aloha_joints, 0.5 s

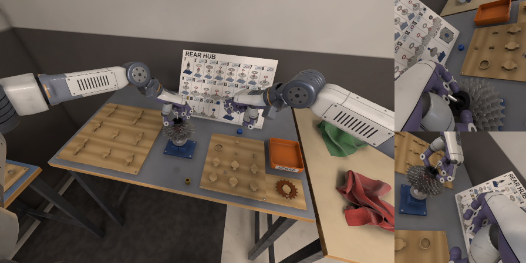R joints 79 34 -77 96 81 -49 0, 588 -4 197, 11 18 -98, 49 85 21, 30, tips 16 16 107, 16 79 108, 6 44 75, -10 40 66, -21 39 60. L joints 92 51 -101 88 113 -49 -21, 589 196 142, -14 -10 -99, -63 78 1, 20, tips 20 -22 107, 17 -68 108, 6 -45 63, -10 -41 57, -22 -41 51. Torso joints 704. Base. Head 13 45. Camera 127 18 591, 69 16 -71, 23 -97 0
[1.605, 0.897, -1.758, 1.542, 1.975, -0.848, -0.362, 0.21, 0.020, -0.022, 0.107, 0.017, -0.068, 0.108, 0.006, -0.045, 0.063, -0.010, -0.041, 0.057, -0.022, -0.041, 0.051, 1.376, 0.599, -1.343, 1.677, 1.421, -0.851, -0.001, 0.32, 0.016, 0.016, 0.107, 0.016, 0.079, 0.108, 0.006, 0.044, 0.075, -0.010, 0.040, 0.066, -0.021, 0.039, 0.060, 0.704, 0.000, 0.000, 0.000, 0.229, 0.792]

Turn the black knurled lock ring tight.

[1.491, 0.515, -1.566, 0.897, 2.190, -1.658, -1.505, 0.05, 0.016, -0.035, 0.102, 0.019, -0.057, 0.103, 0.006, -0.045, 0.062, -0.011, -0.043, 0.056, -0.022, -0.042, 0.051, 1.380, 0.596, -1.340, 1.667, 1.434, -0.855, -0.011, 0.32, 0.015, 0.016, 0.107, 0.016, 0.078, 0.108, 0.006, 0.044, 0.075, -0.010, 0.041, 0.065, -0.021, 0.039, 0.060, 0.700, 0.000, 0.000, 0.000, 0.229, 0.792]
